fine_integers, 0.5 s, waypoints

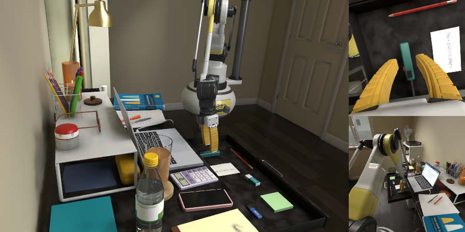R 541 -252 43, 0 17 -98, 100 0 0, 44. Camera 1458 -774 590, -87 33 -37, 33 94 5
54052,-25241,4296,-21327,-21246,-1820,4443

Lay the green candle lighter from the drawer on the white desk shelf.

54005,-24632,614,-21322,-21234,-1811,4406
